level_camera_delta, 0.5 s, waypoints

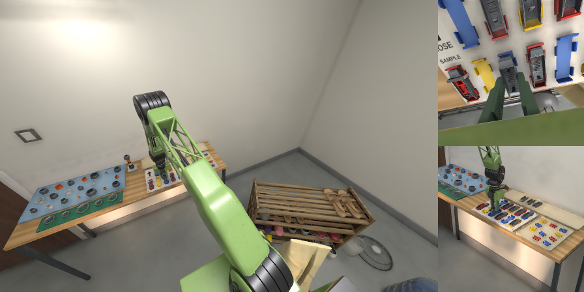R -422 892 757, 0 100 0, 89 0 45, 25. Base. Camera 930, 0 61 79, 100 0 0

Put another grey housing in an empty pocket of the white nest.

R501513500500500500496
